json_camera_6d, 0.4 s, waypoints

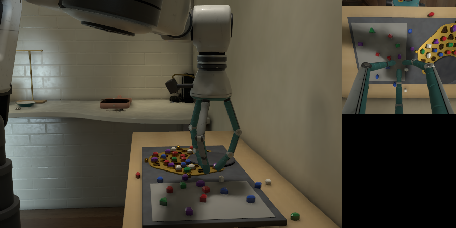R 82 110 765, -1 98 18, 42 -16 89, 22, tips 0 -18 199, 15 9 200, -15 9 199. Base. Camera 301, 0 -98 -17
{"arm": {"position": [0.082, 0.110, 0.765], "rotation": [-0.907, -0.079, 0.414, 0.421, -0.157, 0.893], "gripper": 0.022, "thumb": [0.000, -0.018, 0.199], "index": [0.015, 0.009, 0.200], "middle": [-0.015, 0.009, 0.199]}, "base": [0.000, 0.000, 0.000]}

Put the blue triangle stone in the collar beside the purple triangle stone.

{"arm": {"position": [0.109, 0.132, 0.728], "rotation": [-0.910, -0.071, 0.408, 0.414, -0.156, 0.897], "gripper": 0.022, "thumb": [0.000, -0.017, 0.199], "index": [0.015, 0.009, 0.200], "middle": [-0.015, 0.009, 0.199]}, "base": [0.000, 0.000, 0.000]}
